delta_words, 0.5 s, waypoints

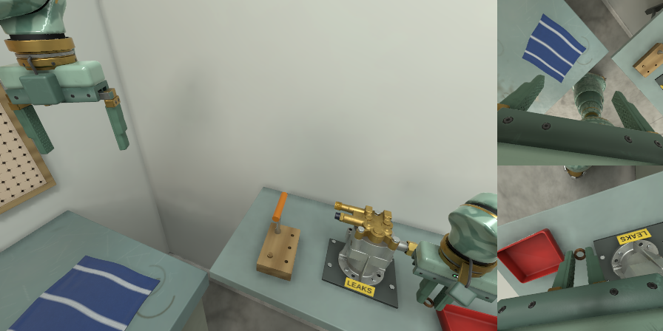R 358 468 244, -1 100 -1, -89 0 46, 18. L -269 174 340, 0 100 0, 99 0 11, 110. Base. Camera 1413, 0 54 84, 100 0 0

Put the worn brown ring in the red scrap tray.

R right 105 down 33 near 35 close 18 L right 0 B500500500
